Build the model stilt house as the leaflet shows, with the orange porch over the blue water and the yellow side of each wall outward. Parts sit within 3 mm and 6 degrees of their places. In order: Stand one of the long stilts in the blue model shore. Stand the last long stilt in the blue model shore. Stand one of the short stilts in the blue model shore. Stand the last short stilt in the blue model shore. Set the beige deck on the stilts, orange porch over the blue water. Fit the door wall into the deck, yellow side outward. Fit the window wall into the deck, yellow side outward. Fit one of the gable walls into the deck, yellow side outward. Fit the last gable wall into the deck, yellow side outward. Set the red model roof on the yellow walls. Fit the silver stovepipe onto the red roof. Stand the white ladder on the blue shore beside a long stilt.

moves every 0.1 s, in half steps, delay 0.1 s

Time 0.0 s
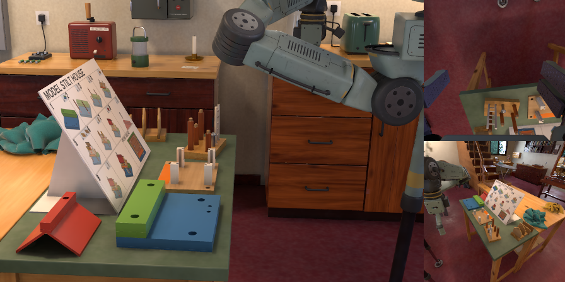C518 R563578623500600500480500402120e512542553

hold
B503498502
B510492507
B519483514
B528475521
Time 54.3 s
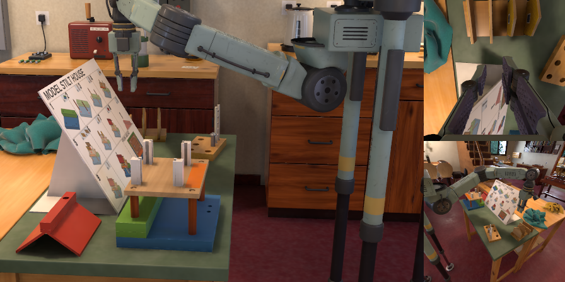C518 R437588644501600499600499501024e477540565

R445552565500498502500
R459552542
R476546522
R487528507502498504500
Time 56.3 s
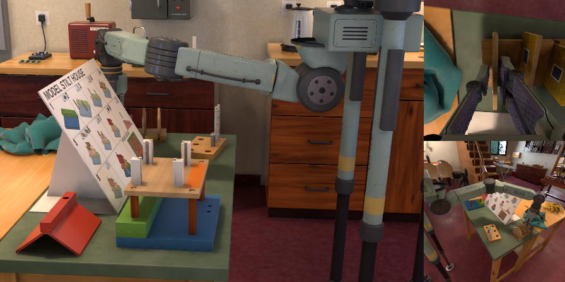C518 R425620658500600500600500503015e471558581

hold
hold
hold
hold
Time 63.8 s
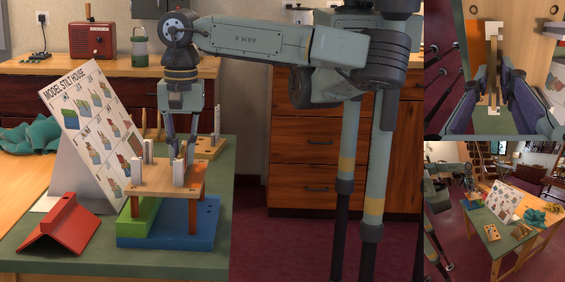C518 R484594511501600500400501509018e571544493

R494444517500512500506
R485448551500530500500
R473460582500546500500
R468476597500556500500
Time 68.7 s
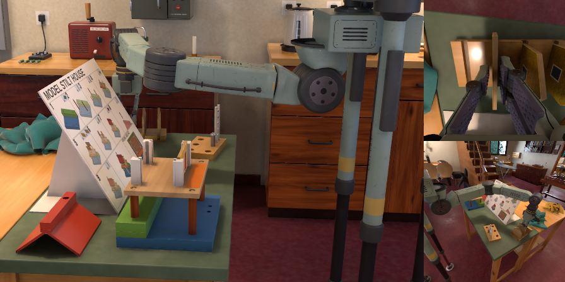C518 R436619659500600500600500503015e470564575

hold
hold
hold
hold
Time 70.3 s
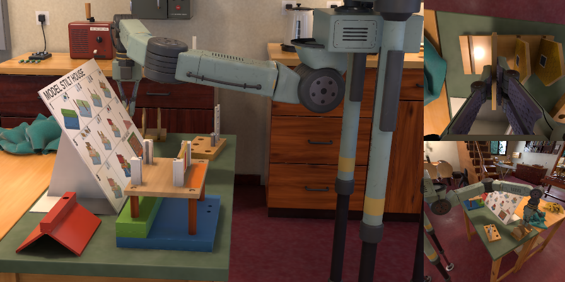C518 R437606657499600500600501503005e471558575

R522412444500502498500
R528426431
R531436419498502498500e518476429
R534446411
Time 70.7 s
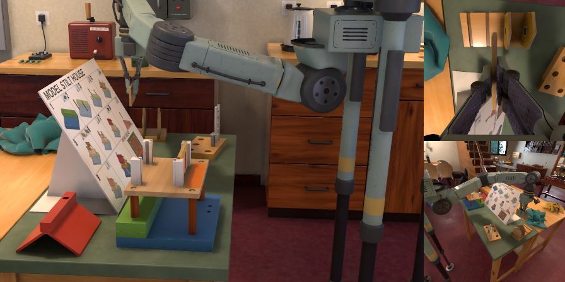C518 R442588645499600501600501502005e474549564

R534454407498502500500
R532462403e540472410
R533468401500504498500e550466411
R531472397e554476411
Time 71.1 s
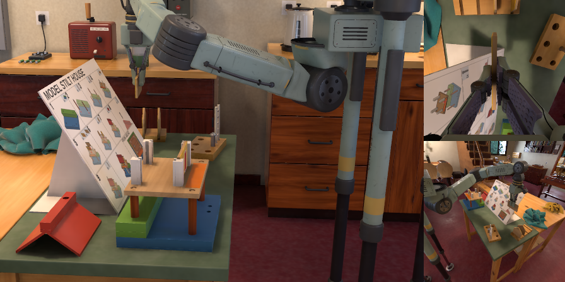C518 R449579625499600501600501501005e481544546

R529476395
R527482396498502498500
R525486396498504498500e563494422
R523488394e575484423
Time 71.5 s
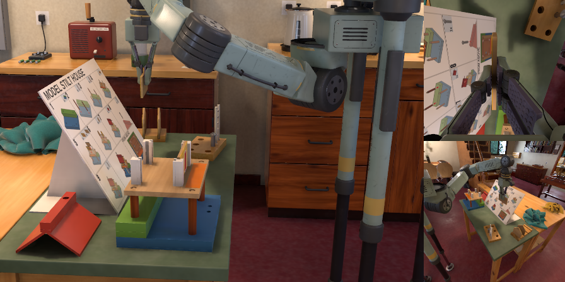C518 R455574602499600501600501498005e492542527

R522490392500502500500e574496427
R520492391500502500500e571508433
R517496393498504498500e581496440
R515498393e580496448
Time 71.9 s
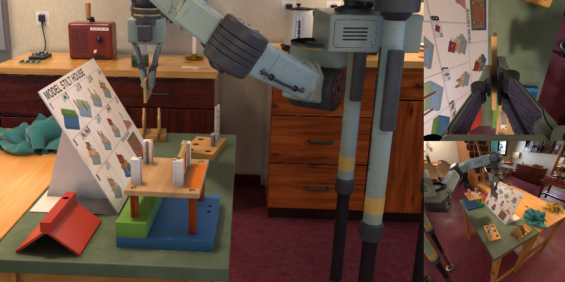C518 R460572579499600501600501497005e509541511

R514498389498502500500e585496453
R512500391500502500500e583496461
R509502392500502500500e572506465
R507506392500504500500e569506471
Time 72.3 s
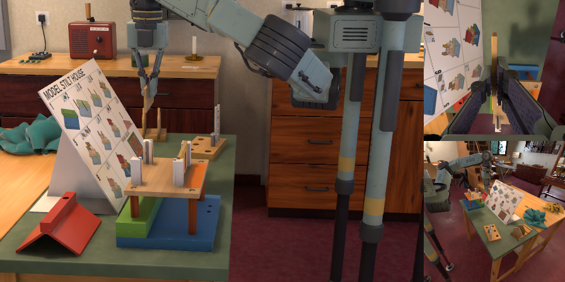C518 R463572555499600501600501495005e527540501

R505508394e566496481
R503508392498502500500e558506482
R503510392e556502486
R501516396498502500500e545494493
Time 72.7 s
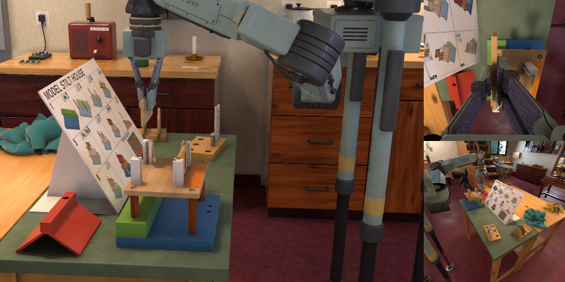C518 R464573532499600502600501492005e541542495

R498520401e535504492
R497526429500502502500e521518490
R496528459
R498520484
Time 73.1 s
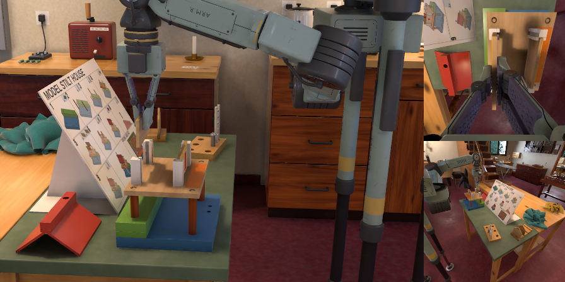C518 R464578514499600502600501491005e548543493

hold
R500500500
hold
R500500500
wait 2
R500504500
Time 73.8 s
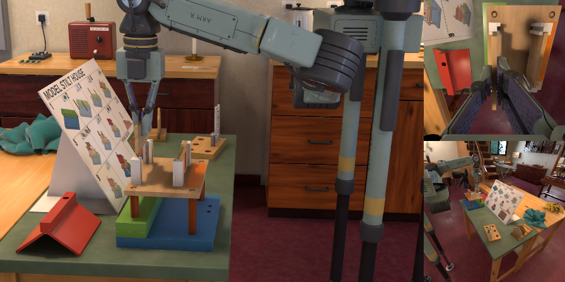C518 R464580513499600501600501491005e549545493

R500508500
R500510500
R500510500
R500510500
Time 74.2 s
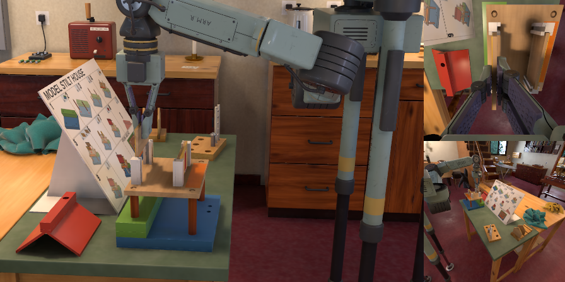C518 R464581513499600501600501491005e549545492

R500508500
R500504500
R498502500
hold
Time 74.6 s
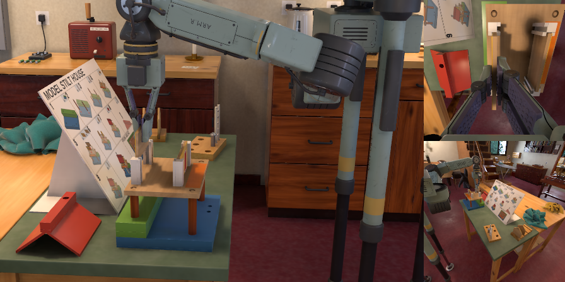C518 R464583513499600501600501491005e549546492

hold
R500514500
R500530500
R500542500
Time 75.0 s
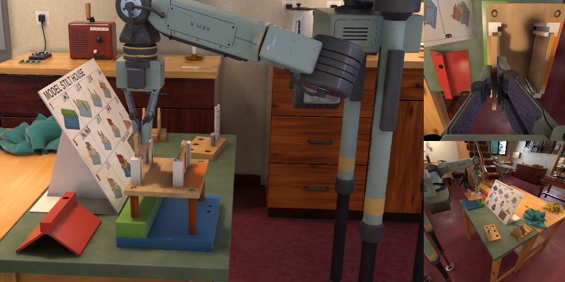C518 R464585513499600501600501491005e549547492

R502544500
R500534500
R500518500
R500510502
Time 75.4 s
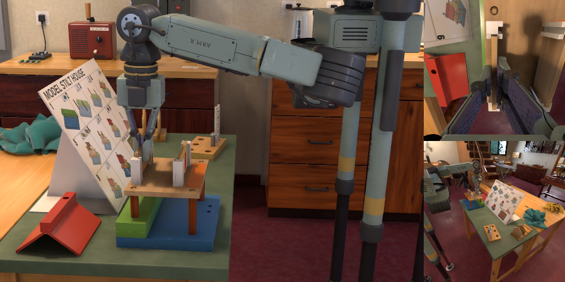C518 R464593512499600501600501491005e550551491

R500506500
R500504500
R500502500
hold
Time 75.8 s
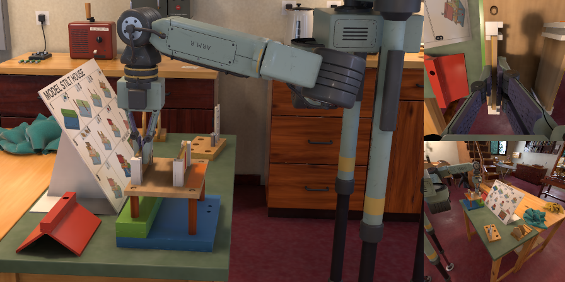C518 R464594513499600501600501491005e550552490

hold
R500502500500500500512
hold
hold
hold
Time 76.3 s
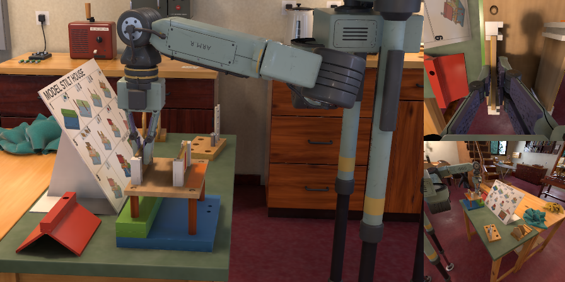C518 R464594513499600501600501491012e550552490

hold
hold
R500486500
R500462500
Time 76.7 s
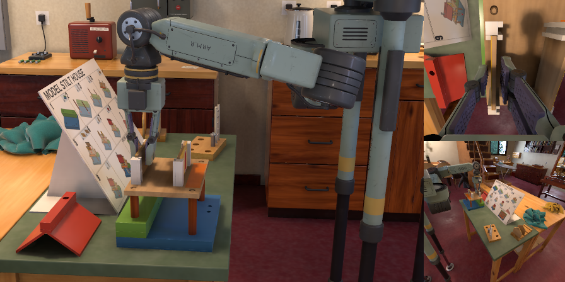C518 R464594513499600501600501491018e550552490

R498444516500500500506
R496438542
R493448570
R490470589500498498500
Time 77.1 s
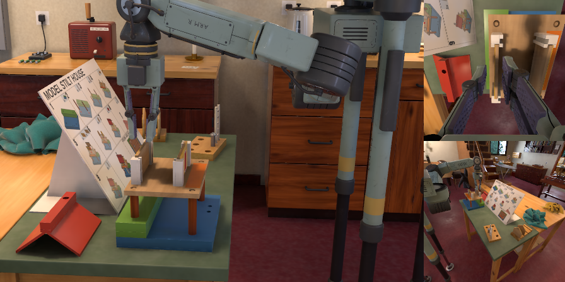C518 R463582519498600501600502491024e548546492

R489488601500496498500
R487496607
R489500607500498500500
R489504603
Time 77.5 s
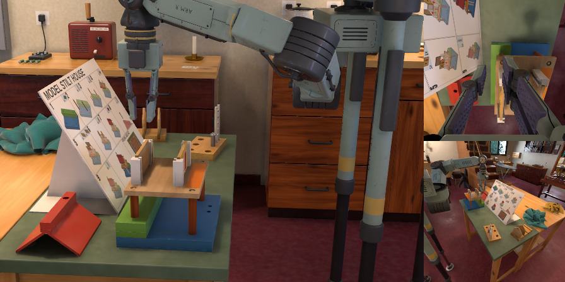C518 R461579540499600500600501493024e539540496

R489506605502498500500e446474531
R487508603502496500500
R489510603e432498533
R489512605500498500500e420516536
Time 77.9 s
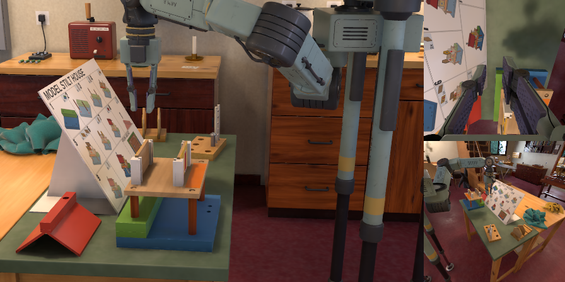C518 R458581563499600500600501495024e527535503

R487512603500498500500
R489512603502498500500
R489512603502496500500e422516550
R489514603e419522558
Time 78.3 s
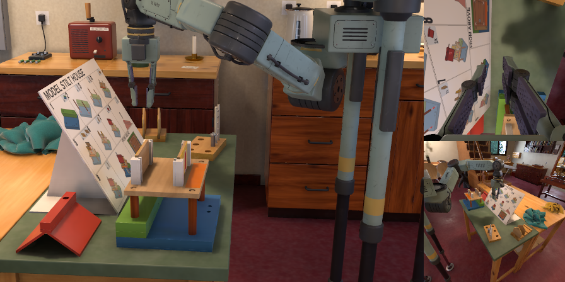C518 R456583586500600500600500497024e511535513

R487518605500498500500
R489518605500498500500
R489516603
R487518601502498502500e442516576
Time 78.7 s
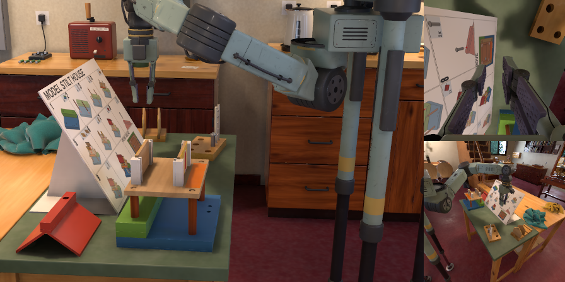C518 R453587609501600500600499499024e495537527

R487520603502496502500e439532580
R489522601e447526583
R489522601500498500500
R487522603
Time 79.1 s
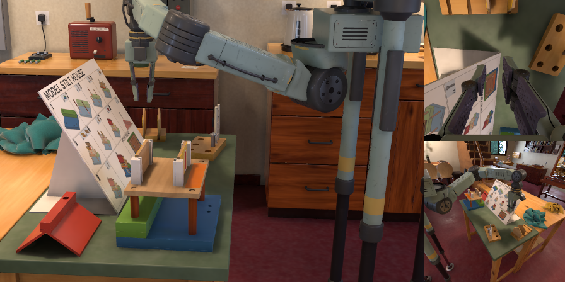C518 R451591631500600500600500501024e482541545

R487526603502498500500
R488528597502496502500
R490528579
R493528562
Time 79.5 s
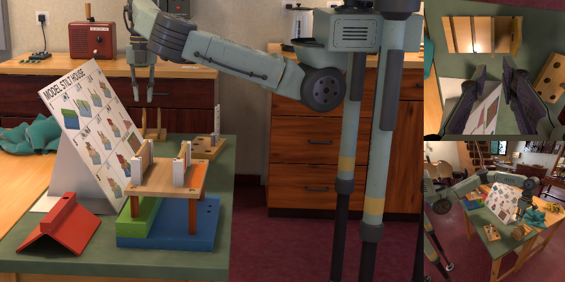C518 R448597653501600499600500503024e476544565

R494520536
R497510514
hold
hold
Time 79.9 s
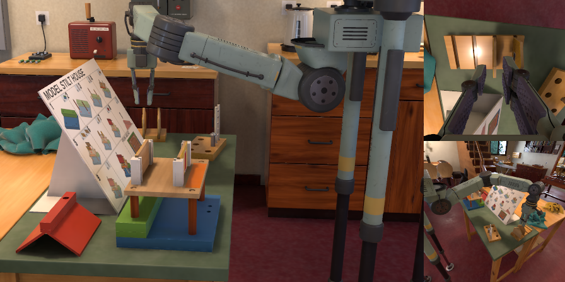C518 R448601659500600500600500503024e474546574

hold
hold
R500520498
R500542498500500498500
R498550498
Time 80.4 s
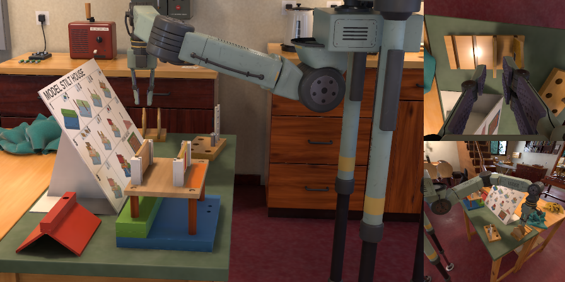C518 R448602659500600500600500503024e474546573

R498546500500498500491
R500534500
R502524500500500500500
R500512500
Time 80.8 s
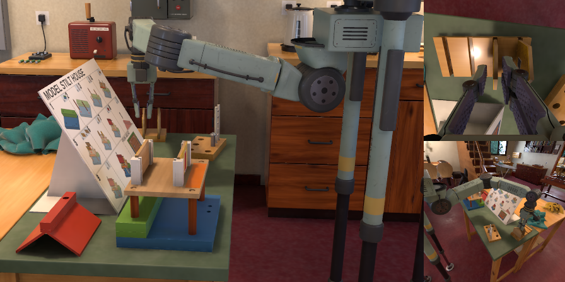C518 R447612659500600500600500504019e473551572

hold
hold
R500500500500500500485
hold
hold
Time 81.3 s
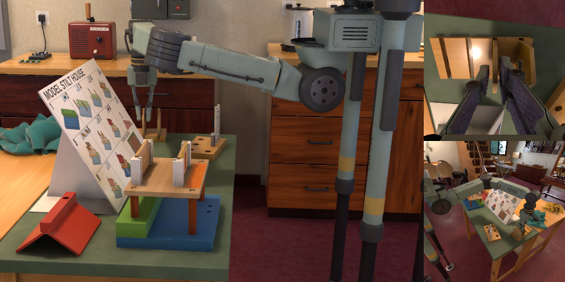C518 R447613659501600500600499504014e473552572

hold
hold
hold
hold
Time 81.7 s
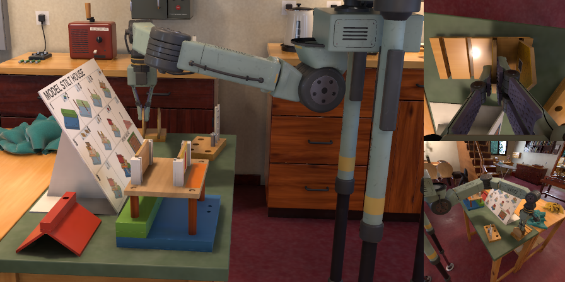C518 R447613659501600500600499504005e473552572

hold
hold
hold
R500474500
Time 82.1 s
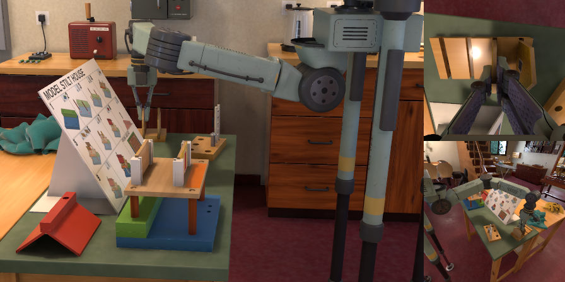C518 R447613659501600500600499503005e473552572

R501448494500502500500
R507432471500512500500
R512432441500522500500
R517440417500528500500
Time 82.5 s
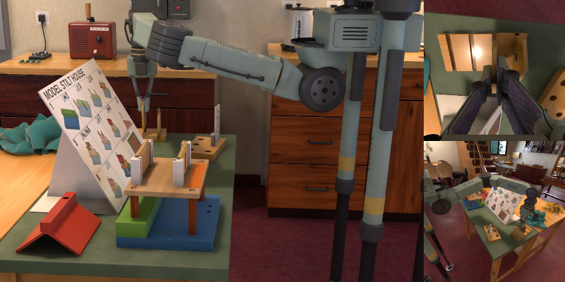C518 R448604657500600500600500500005e474547570

R518448405500534500500
R518458403498536498500
R521464402498536498500
R521468400498536498500
